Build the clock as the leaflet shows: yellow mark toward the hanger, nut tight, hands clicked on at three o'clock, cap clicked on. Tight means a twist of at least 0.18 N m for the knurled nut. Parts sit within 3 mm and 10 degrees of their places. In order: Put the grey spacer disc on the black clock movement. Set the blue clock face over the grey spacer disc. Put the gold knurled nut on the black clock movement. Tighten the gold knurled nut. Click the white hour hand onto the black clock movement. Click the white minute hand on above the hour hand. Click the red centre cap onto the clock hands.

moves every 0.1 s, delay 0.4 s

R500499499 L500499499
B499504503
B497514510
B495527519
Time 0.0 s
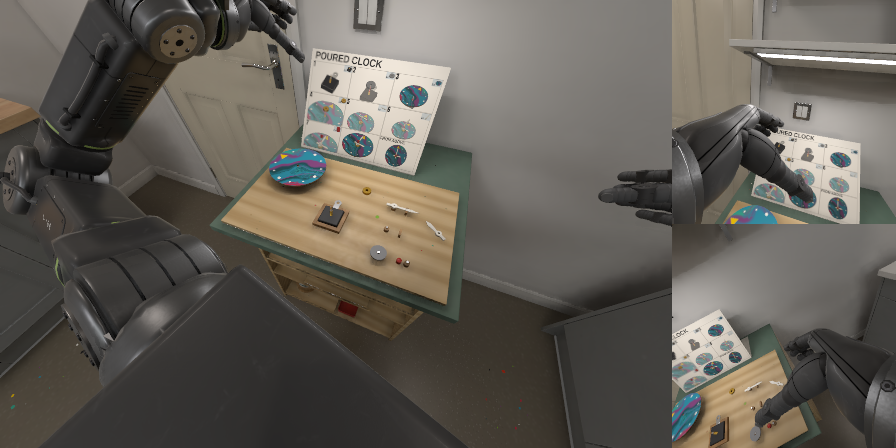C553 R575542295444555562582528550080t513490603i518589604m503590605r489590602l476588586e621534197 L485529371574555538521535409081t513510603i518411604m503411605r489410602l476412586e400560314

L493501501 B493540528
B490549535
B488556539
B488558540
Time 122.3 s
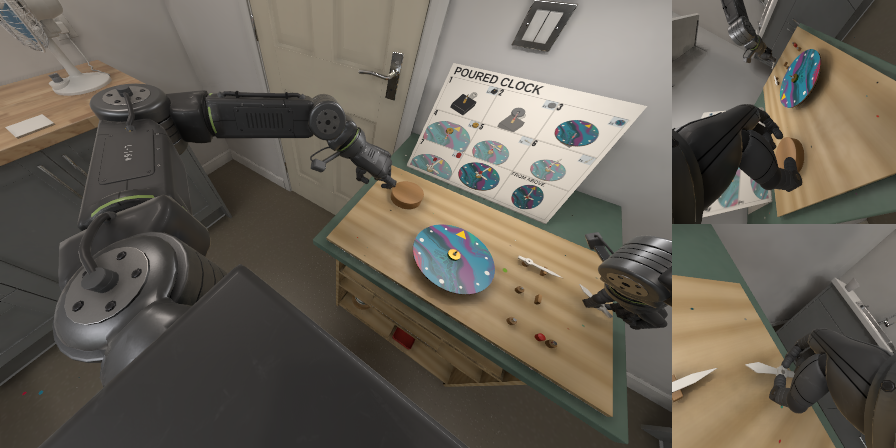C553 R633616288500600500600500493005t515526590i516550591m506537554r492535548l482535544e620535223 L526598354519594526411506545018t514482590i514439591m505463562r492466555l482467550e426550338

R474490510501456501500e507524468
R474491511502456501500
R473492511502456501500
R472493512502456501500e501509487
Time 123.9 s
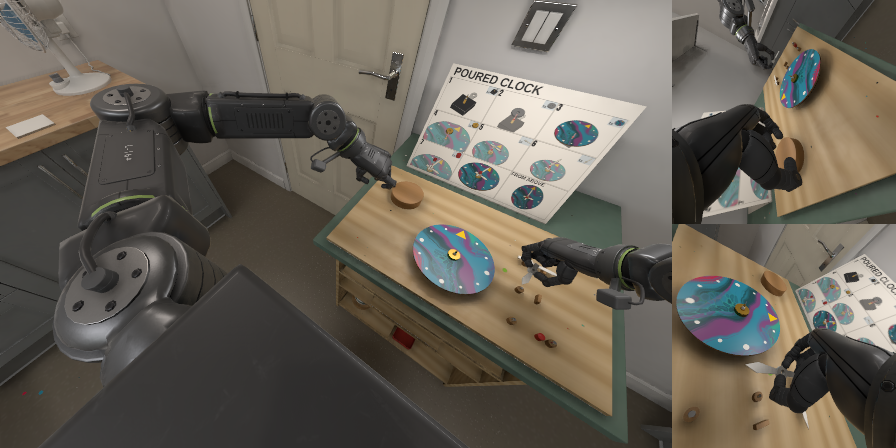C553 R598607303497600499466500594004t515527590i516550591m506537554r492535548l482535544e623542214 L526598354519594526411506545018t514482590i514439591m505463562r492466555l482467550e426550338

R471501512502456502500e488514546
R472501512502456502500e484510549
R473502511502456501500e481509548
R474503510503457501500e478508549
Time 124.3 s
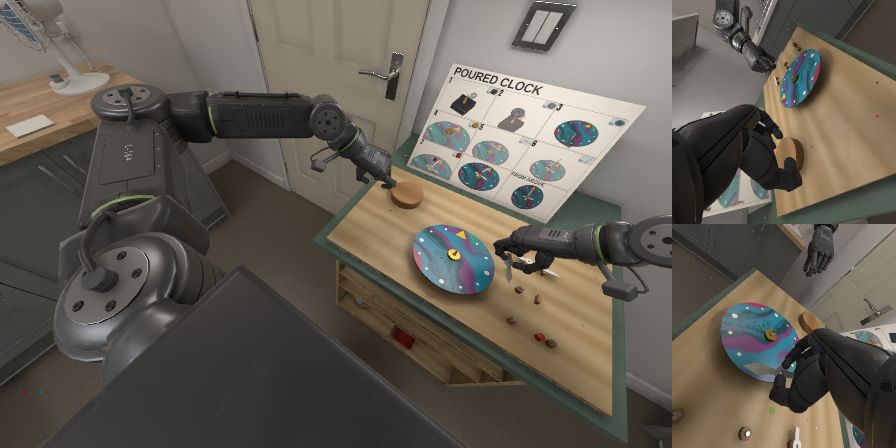C553 R586607309496600498420498560004t515526591i515549591m506537554r492535548l482535544e622549226 L526597354519594527411506545018t514482590i514439591m505463562r492466555l482467550e426550338

R476503509503458501500e475504548
R479503508502460501500e471495546 Le502500501
R482503507502465501500e470485543
R486503505502471500500e469473538
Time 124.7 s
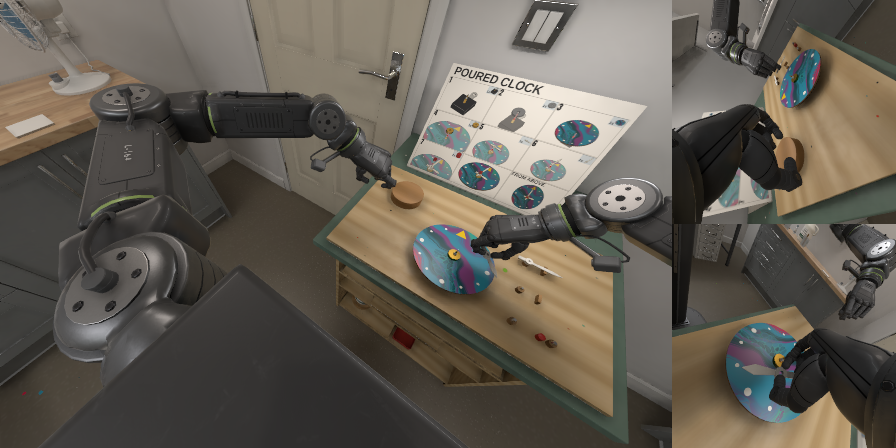C553 R577608313495600498401495511004t515526591i515549591m506537554r492535548l482535544e616552242 L526598354519594526411506545018t514482590i514439591m505463562r492466555l482467550e426550338

R491503503501479500500e472473530
R495503502501486499500e478480521
R497503500501492500500e486489513
R499502499
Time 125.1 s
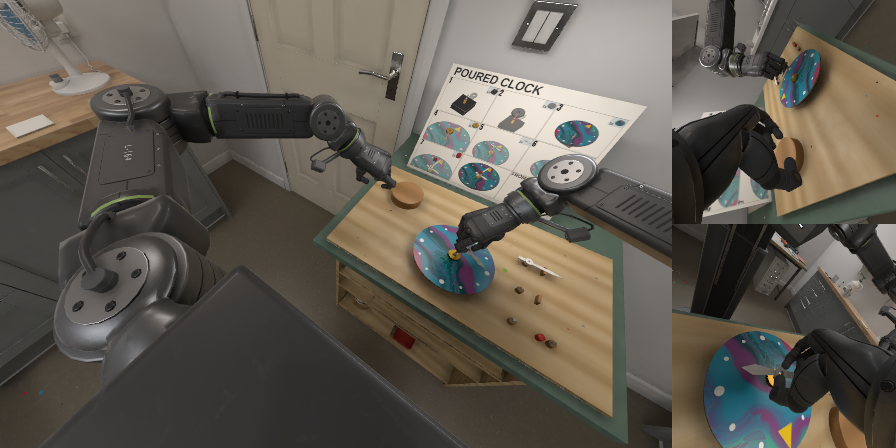C553 R571609315494600498404494471004t515526591i515549591m506537554r492535548l482535544e606548257 L526598354519594526411506545018t514482590i514439591m505463562r492466555l482467550e426550337

hold
hold
R500499499500500499500
hold
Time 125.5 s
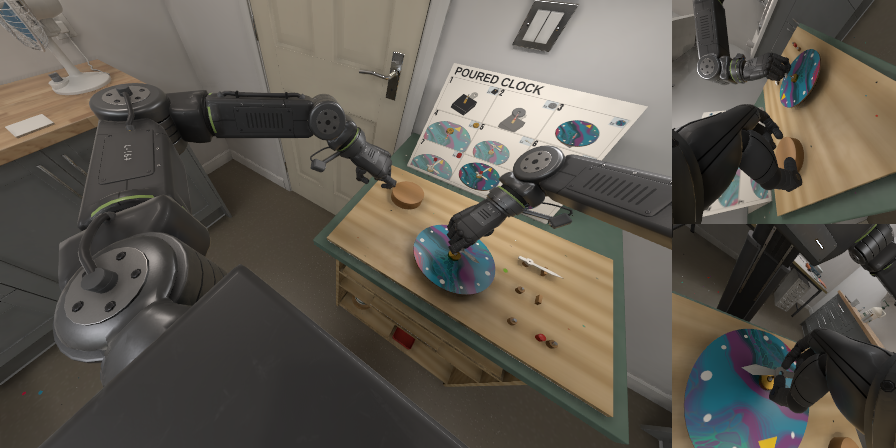C553 R569611316494600498411494455004t515526591i515549591m506537554r492535548l482535544e601542262 L526598354519594526411506545018t514482590i514439591m505463562r492466555l482467550e426550337

hold
hold
hold
hold
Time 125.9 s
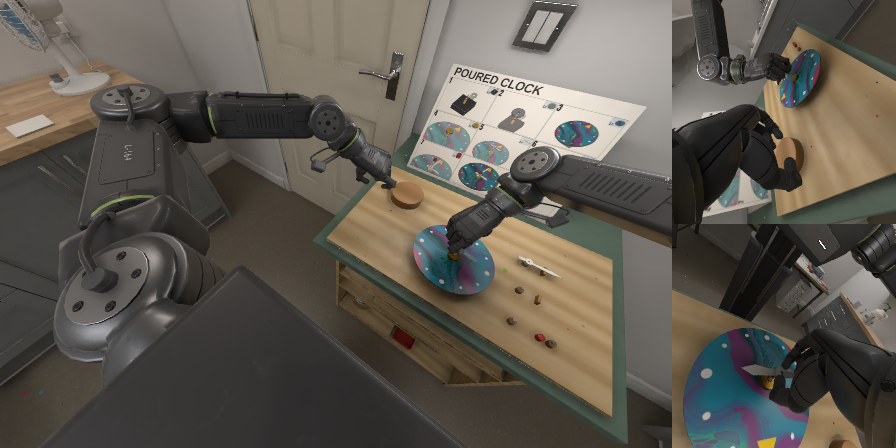C553 R569611317495600498411495455004t515526591i515549591m506537554r492535548l482535544e600542262 L526598354519594526411506545018t514482590i514439591m505463562r492466555l482467550e426550337

R500500498
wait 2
R500499497503499493500
R499499497505499486500e499487498
R498499497507499482500
R497499498506499483500
R498500498505499488500
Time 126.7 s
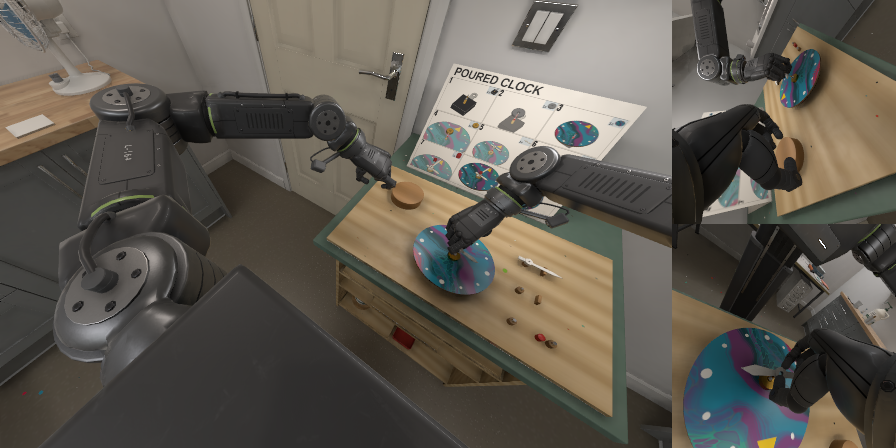C553 R569611317495600498411495455005t515526591i515549591m506537554r492535548l482535544e601542262 L526598354519594526411506545018t514482590i514439591m505463562r492466555l482467550e426550337

R499501498503500492500e499497500
R500502499
R500503499e503510500
R500504498
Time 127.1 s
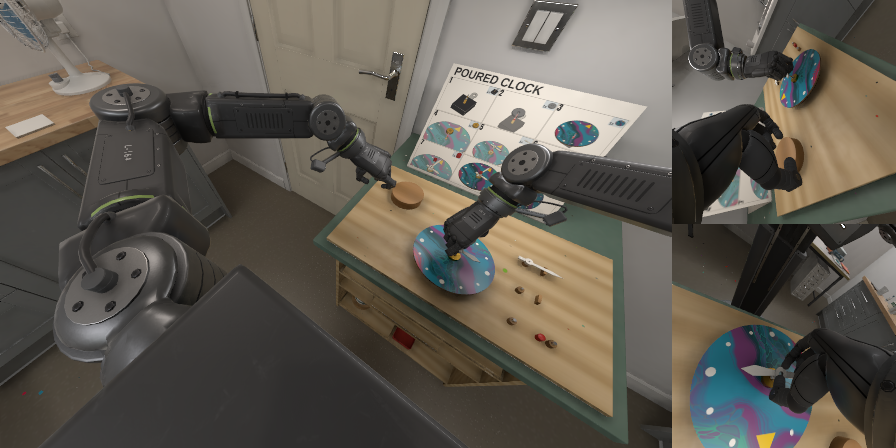C553 R569611316516598506413517454005t515526591i515549591m506537554r492535548l482535544e600535262 L526598354519594526411506545018t514482590i514439591m505463562r492466555l482467550e426550338

R500504498
R500505498
R500506499
R500507499
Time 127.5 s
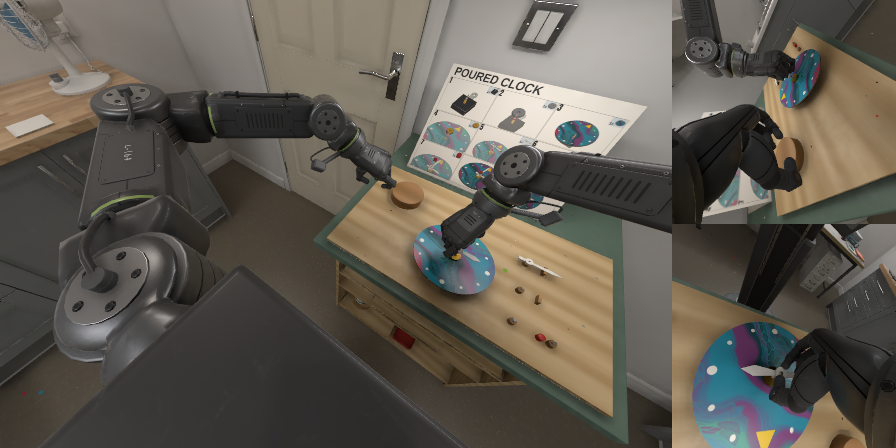C553 R569612316520598507413521455005t515526591i515549591m506537554r492535548l482535544e600537261 L526598354519594526411506545018t514482590i514439591m505463562r492466555l482467550e426550337

R500506499
R500505498
R500505498
hold
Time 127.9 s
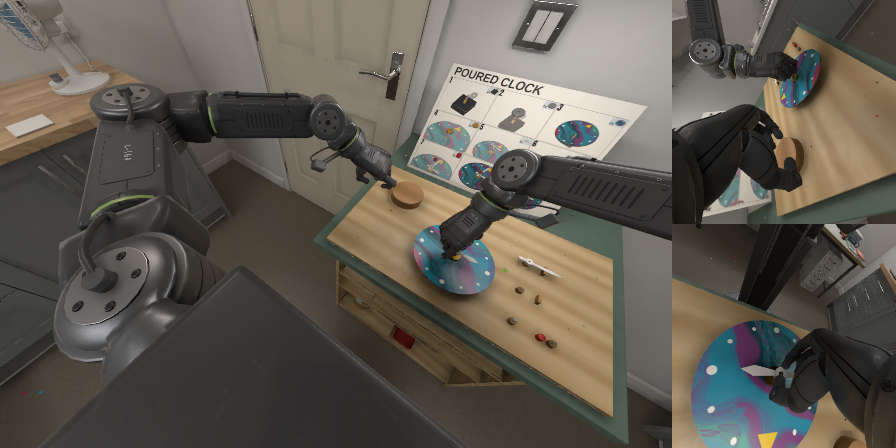C553 R569614316520598507413521455005t515526591i515549591m506537554r492535548l482535544e601539261 L526598354519594526411506545018t514482590i514439591m505463562r492466555l482467550e426550337

Rt500504499i501498499
Rt500501500i500499500
Rt500499500i500501500
Ri499502500
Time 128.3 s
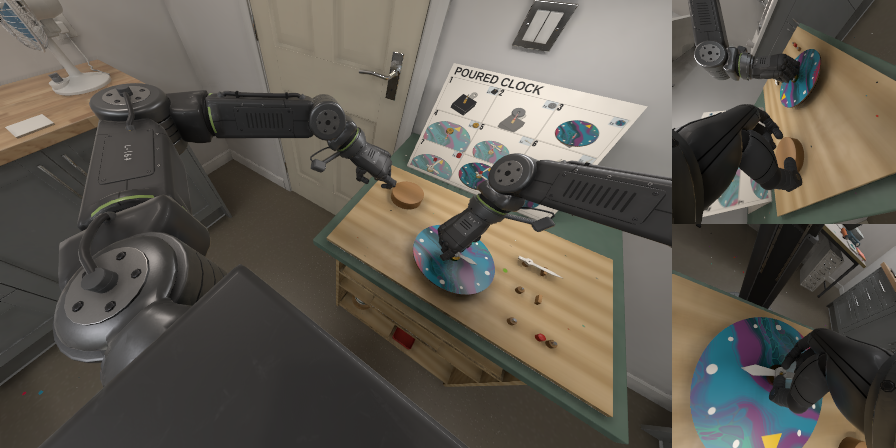C553 R569615316520598507413521455005t515525591i515549591m506537554r492535548l482535544e601539262 L526598354519594526411506545018t514482590i514439591m505463562r492466555l482467550e426550337

Rt500498500i500503500
Rt500497500i500503500
Rt499493501i499507500m500500501r500500501l500500501
Rm500499504r500500503l500498502
Rt499498500m500500505l500499502
Rt500502500m500500505r500500503l501498503
Rm500500505r500500503
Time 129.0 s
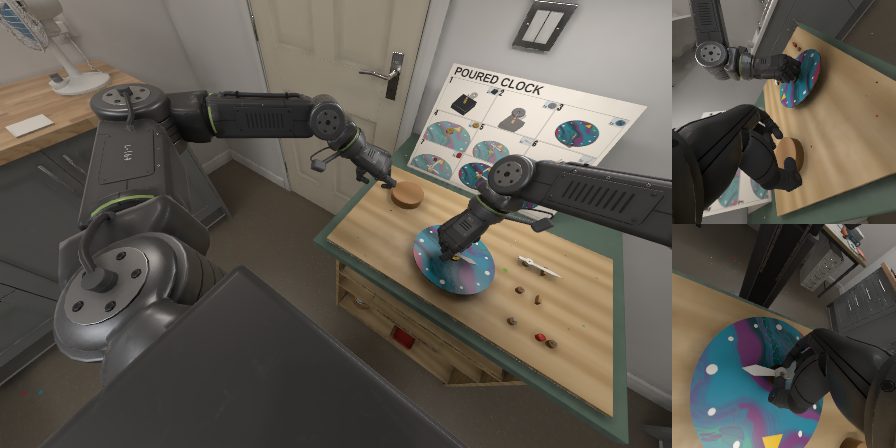C553 R569616316520598507413521455011t515522590i515553591m506537554r492535549l482535544e601540262 L526598354519594526411506545018t514482590i514439591m505463562r492466555l482467550e426550337

R500498499r500500502l501499503
R500496499r500500502
R500495499
R500494498r500499501l500500501
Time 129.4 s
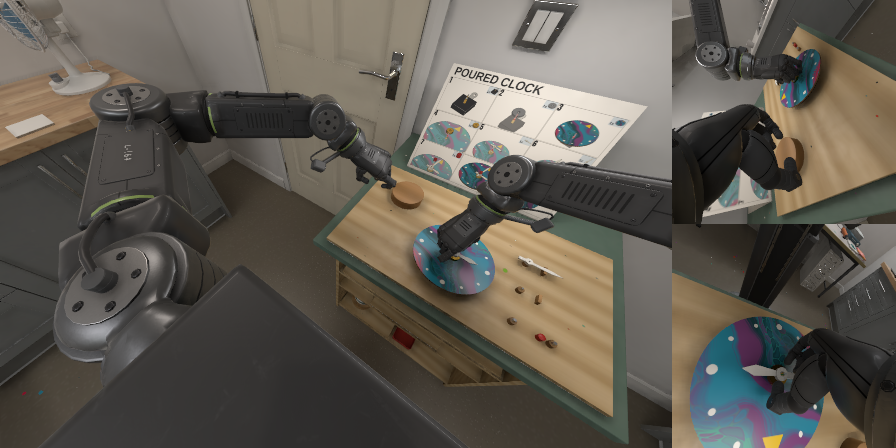C553 R569616316520598507413521455014t514520591i514557591m506537560r492535552l482533547e601540262 L526598354519594526411506545018t514482590i514439591m505463562r492466555l482467550e426550337

Rl500500501
R501497498r500499501
R501498499
hold
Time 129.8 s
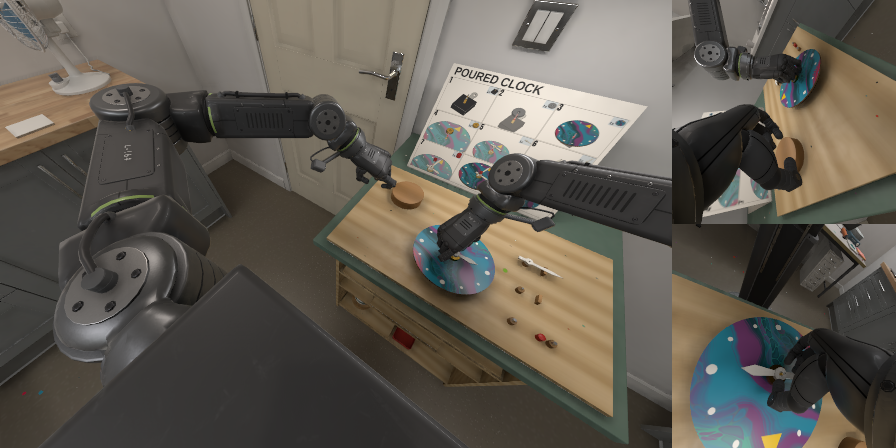C553 R569615316520598507413521455013t514521591i514557591m506537562r492535554l482533549e601539261 L526598354519594526411506545018t514482590i514439591m505463562r492466555l482467550e426550337

hold
hold
R500499498499500503500
R501499499497500508500
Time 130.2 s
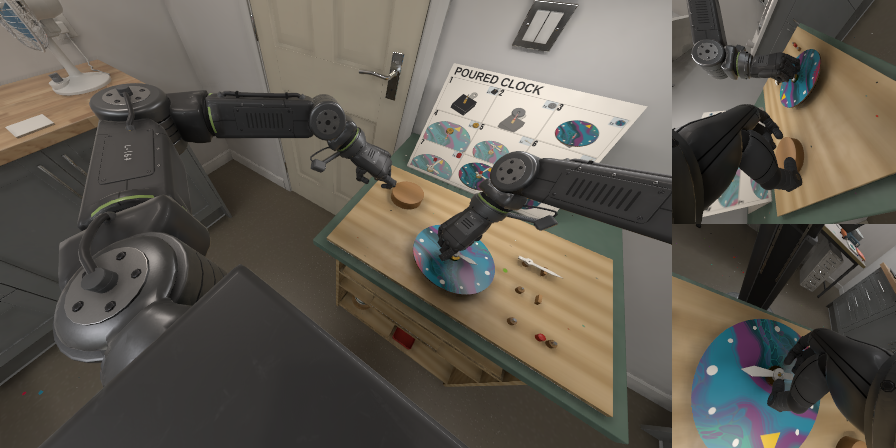C553 R569614316520598507413521455013t514521591i514557591m506537562r492534555l482533550e601539261 L526598354519594526411506545018t514482590i514439591m505463562r492466555l482467550e426550337

R502499499495500513500t500505499i500495500
R503500499494499516500
R503500499496499514500t500505500
Ri500498500e500509501
R501500499499500503500
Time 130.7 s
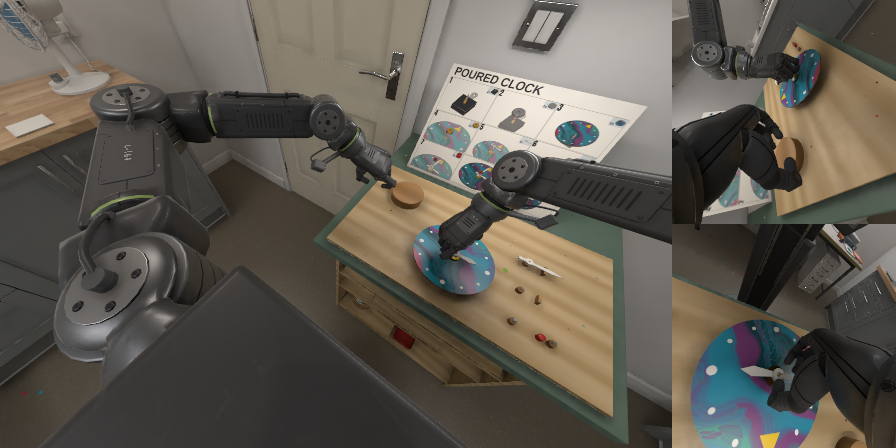C553 R569614316514599505412515454013t514521591i514557591m506537562r492534555l482533550e602542261 L526598354519594526411506545018t514482590i514439591m505463562r492466555l482467550e426550338

R500500498t500498499i500498499
Rt501501498i501496498m500500498r500500498l500501498
Rt500502500i500497500m499500500r500500501l500501500
Ri500498501r500500501l500500501
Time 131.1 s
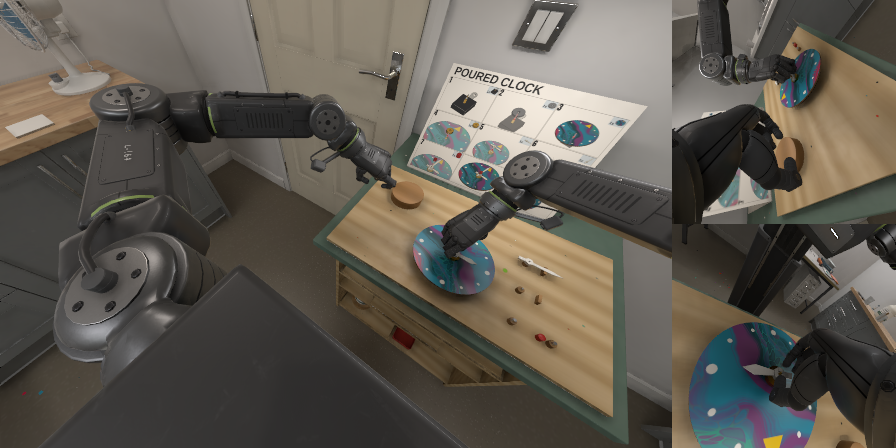C553 R569614316500600501411500453005t514527591i515553592m506537562r492534555l482533550e602546261 L526598354519594526411506545018t514482590i514439591m505463562r492466555l482467550e426550337

Rt500503501m500500501
Rt500500499i500498500l500499500
Rt501503498i501495498m500500498r500500497l500500498
R500500499t500499500i500499500m500500501r499500500l500500499
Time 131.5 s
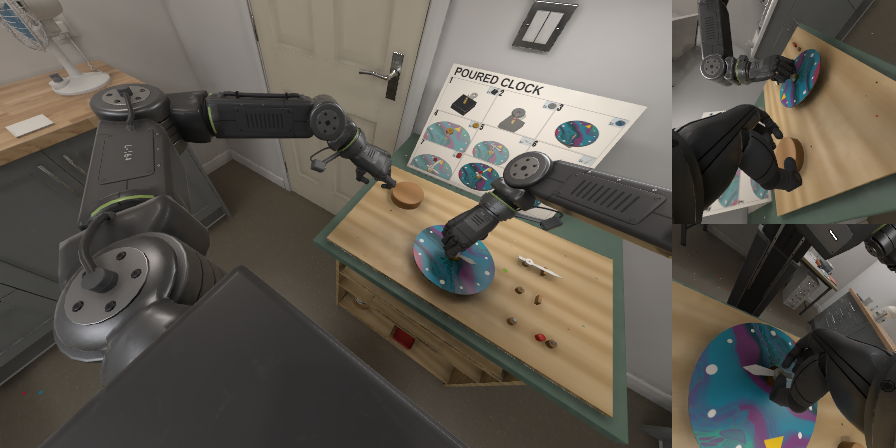C553 R569614316500600500411500454002t514528590i515550592m505536562r492534556l482533550e602546262 L526598354519594526411506545018t514482590i514439591m505463562r492466555l482467550e426550337

R500502499t500503500i500498499m500500499r500500499
R500504499t500500501i500502501m500500502r500500501l500500501
R500505498
R500505498r500500501
R500506498i499502502
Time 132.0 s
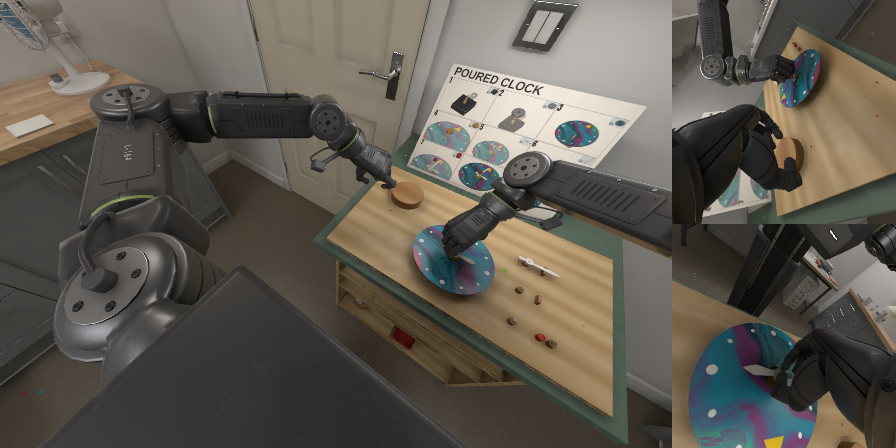C553 R569614316500600500411500454000t515529589i516547591m505536561r492534555l482533549e602546262 L526598354519594526411506545018t514482590i514439591m505463562r492466555l482467550e426550337

R500507498t500500501i499503502
R500508498
R500509498t500500502i499504503
R500509498
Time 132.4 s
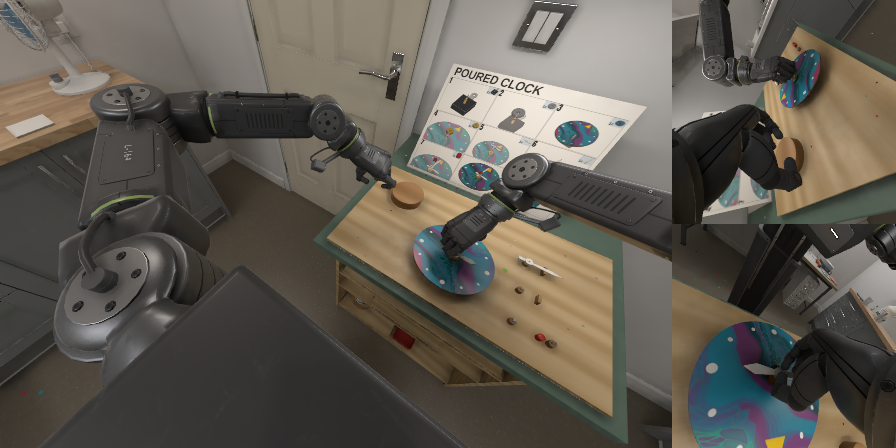C553 R569615317500600500411500454000t515530589i516547590m505536563r492534555l482533550e602547262 L526598354520594526411506545018t514482590i514439591m505463562r492466555l482467550e426550338

R500509498t500501501i500500502m500500499r500500499
R500500499t500503500i500498501m500500497r500500497l501500498
hold
Rm500500497
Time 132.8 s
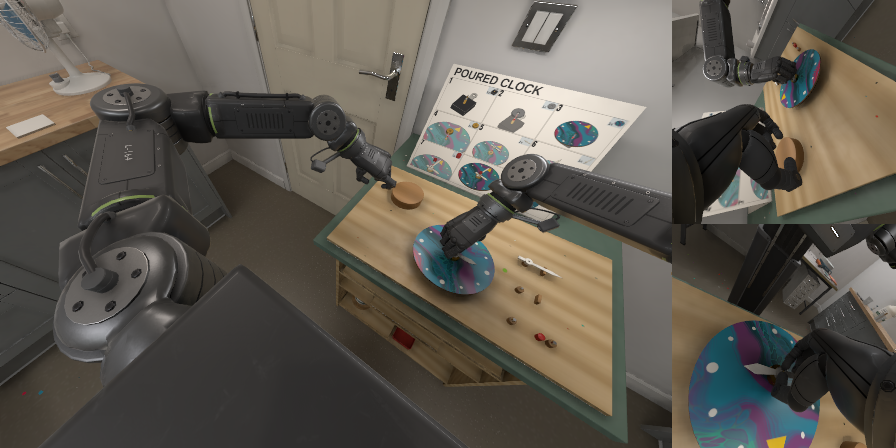C553 R570615317500600500411500454000t515530589i516547589m505536563r492534556l482533550e602547262 L526598354519594526411506545018t514482590i514439591m505463562r492466555l482467550e426550338

Rt500503500i500499500m500500497r500500498l500500498
hold
hold
R500491498m500500499r500500499l500500499
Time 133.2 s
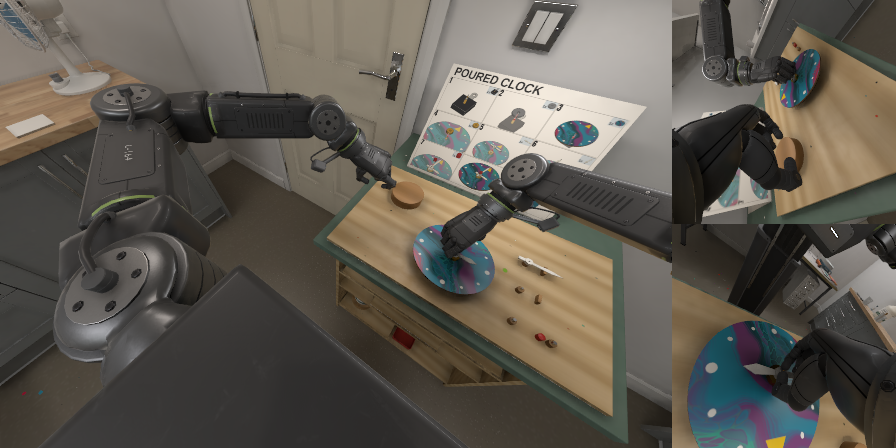C553 R569615317500600500411500454000t515532589i516546590m505536560r492534553l483533548e602547262 L526598354519594526411506545018t514482590i514439591m505463562r492466555l482467550e426550338

R500481497501502500500t500501500m500500501r500500501l501500500e501485498
R502476497503508499500t500499500i500501500m500500501r500500501l500500501e507478489
R505478496506517498500t500497500i500503500e514476480
R510483496509527498500t500490501i499510501m500500502r500500502l500500501e524484467
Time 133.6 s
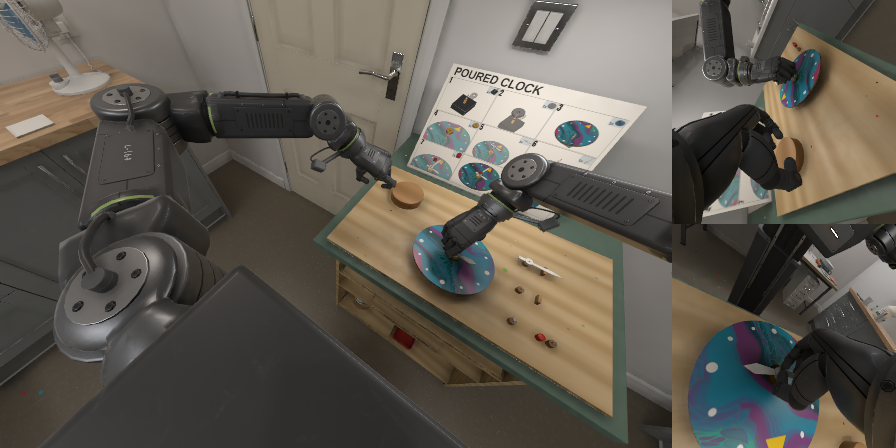C553 R569615317500600500411500454000t515532589i516546590m505536557r492534551l482533546e602547262 L526598354519594526411506545018t514482590i514439591m505463562r492466555l482467550e426550338

R514487496512534499500t499487502i498513501l500500501e529490459
R518490496513538500500m500500503l500500501
R519491496514540501500t500494500m500500503r500500502l500500501
R520493495514541503500l500500501
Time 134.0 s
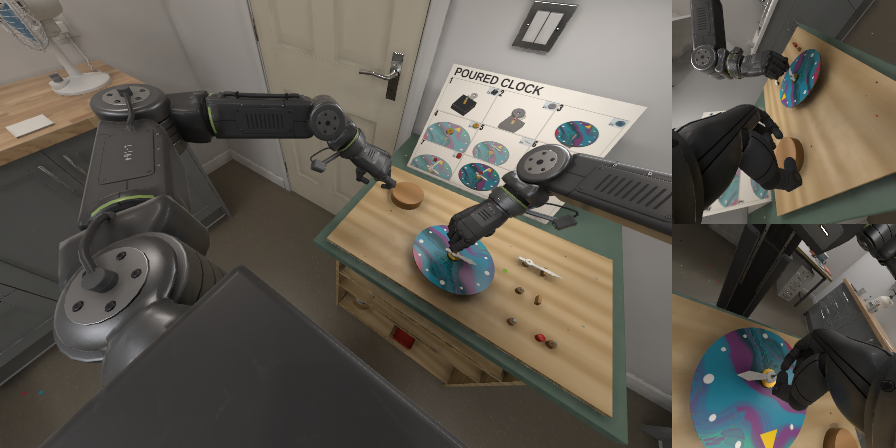C553 R571608316503600505405504469000t515530590i516549590m505536559r492534553l482533547e606539255 L526598354520594526411506545018t514482590i514439591m505463562r492466555l482467550e426550337

R521494495514541504500l500500502
R523495496514540506500
R524496496513540508500e509491464
R524498497511540509500e504487472
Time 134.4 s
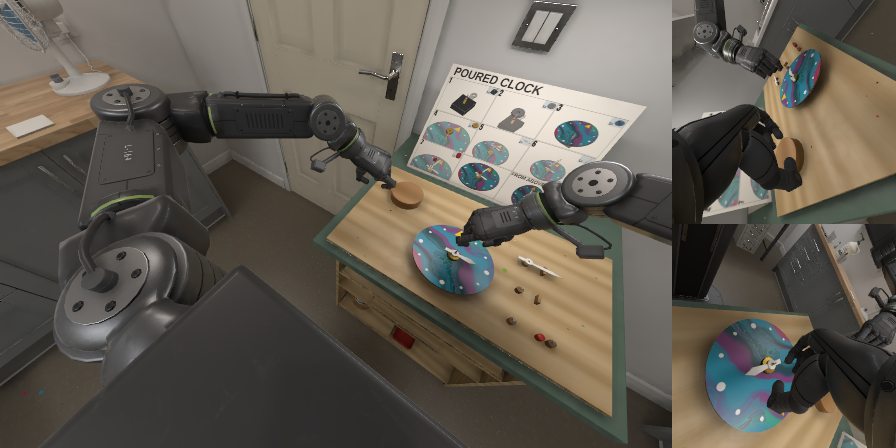C553 R577605316509598519402506517016t514519591i514559591m505536562r492534555l482533549e615536239 L526598354519594526411506545018t514482590i514439591m505463562r492466555l482467550e426550338

R522499497510538510500e494471487
R516499496507530509500e496482491
R512499497505522507500e505505486
R510499498503517506500
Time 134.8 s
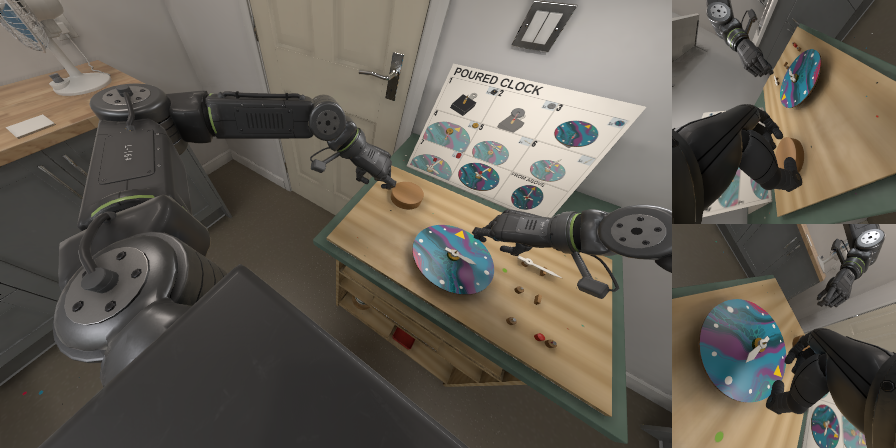C553 R587604315513595528425491565016t514519590i514559591m505536562r492534555l482533550e619532226 L526598354519594526411506545018t514482590i514439591m505463562r492466555l482467550e426550338

R511500499503516505500
R511500499503515504500
R512500498502517505500
R516501498502525508500
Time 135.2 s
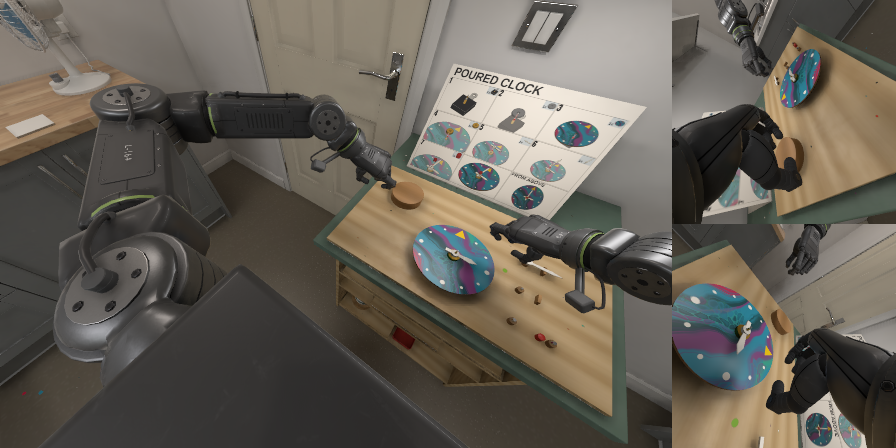C553 R591604315513594530444482581016t514519590i514559591m505536562r492534555l482533550e620531221 L526598354520594526411506545018t514482590i514439591m505463562r492466555l482467550e426550338

R521502498502534511500
R525503498501539513500
R526504499500541514500
R525506499498541513500
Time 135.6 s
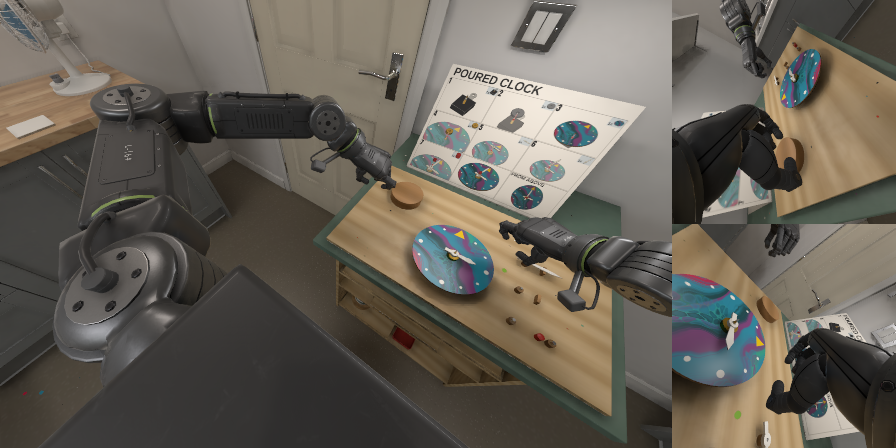C553 R595604315513595529464477590016t514519590i514559591m505536562r492534555l482533550e623542215 L526598354519594526411506545018t514482590i514439591m505463562r492466555l482467550e426550338

R524507499496541513500e500509515
R522509499493541512500e499504522
R521511499492541511500e498501527
R519514499490539509500e495497533 Le502501501
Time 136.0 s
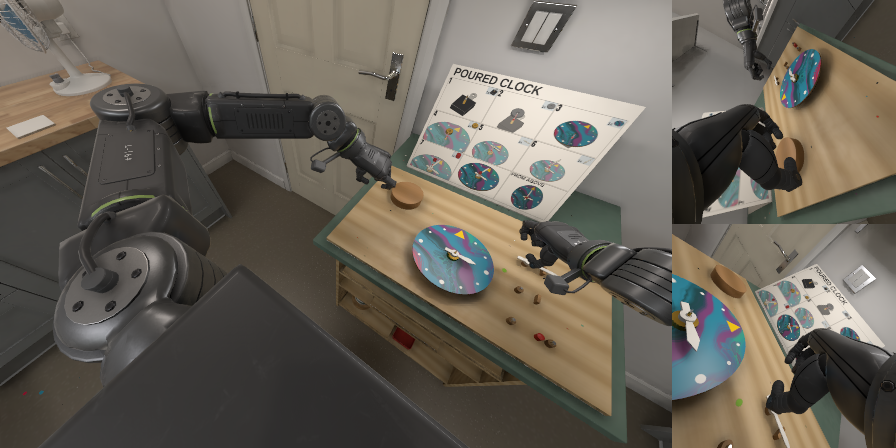C553 R605606314509597522519476595016t514519590i514559591m505536562r492534555l482533550e624552213 L526598354519594526411506545018t514482590i514439591m505463562r492466555l482467550e426550338

R516514500490537508500e495498534
R512515500491532506500e493498534
R508515500492525504500e493497529 Le501500500
R505515499494516502500e494497522
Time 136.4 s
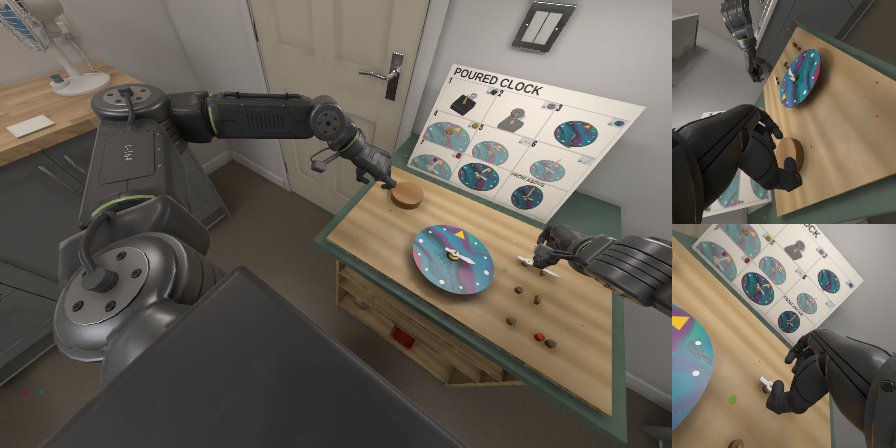C553 R612610314504599510564490576016t514519590i514559591m505536562r492534555l482533550e623553220 L526598354519594526411506545018t514482590i514439591m505463562r492466555l482467550e426550338

R503513499e495497516
R502509499498504500500
R501505499
R500502499
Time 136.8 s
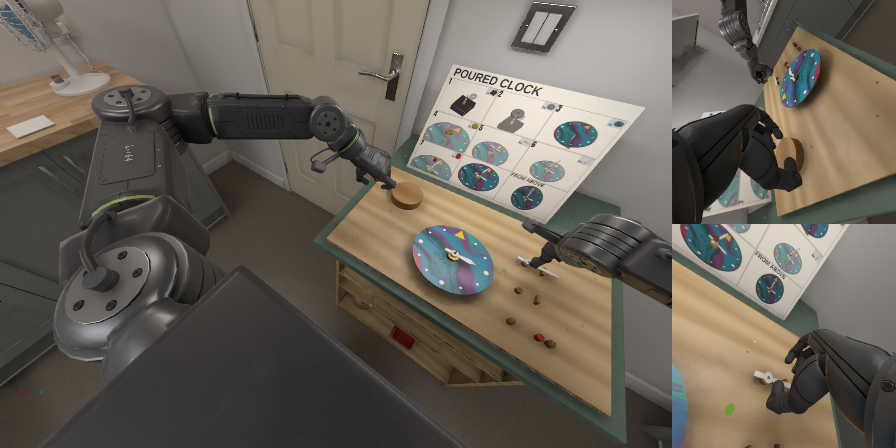C553 R615615313500600501583500556016t514519590i514559591m505536562r492534555l482533550e621552229 L526598354519594526411506545018t514482590i514439591m505463562r492466555l482467550e426550338

hold
hold
R499504500501499500500
R498508500
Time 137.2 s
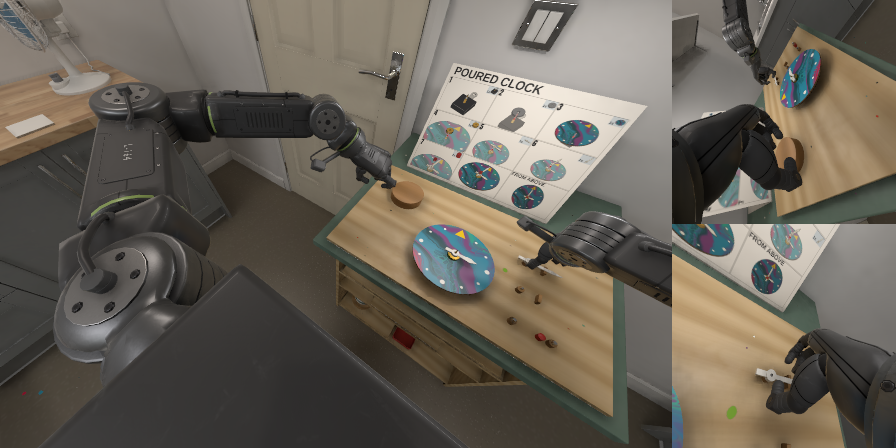C553 R616617313500600499584500554016t514519590i514559591m505536562r492534555l482533550e620551232 L526597354519594526411506545018t514482590i514439591m505463562r492466555l482467550e426550338

R498512501501498500500
R499512501
R499511500
R499509499
R500506499
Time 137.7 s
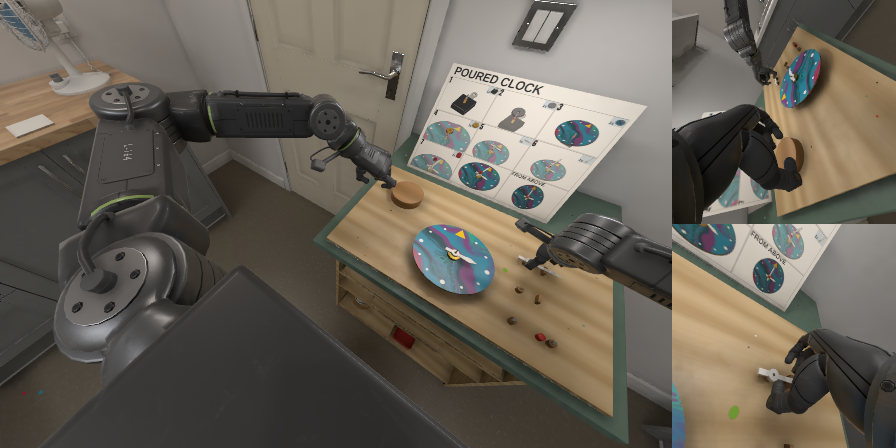C553 R615619314500600500583500555016t514519590i514559591m505536562r492534555l482533550e620552232 L526597354519594526411506545018t514482590i514439591m505463562r492466555l482467550e426550338

R500503499t500503500i500498500
Rt500505500i500496500
hold
Ri500496500
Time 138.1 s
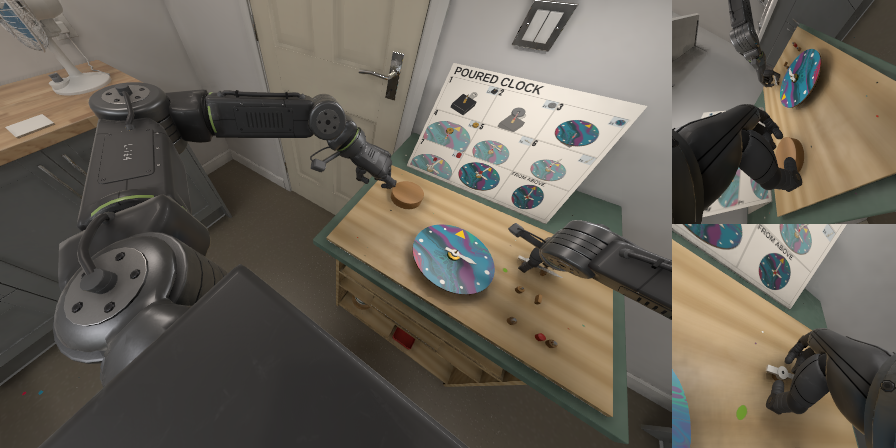C553 R615623314500600500583500556016t514519590i514559591m505536562r492534555l482533550e620554233 L526597354519594526411506545018t514482590i514439591m505463562r492466555l482467550e426550338

Rt500502500i500496500
Ri500496500
Rt500502500i500496500
Rt500503500i500496500
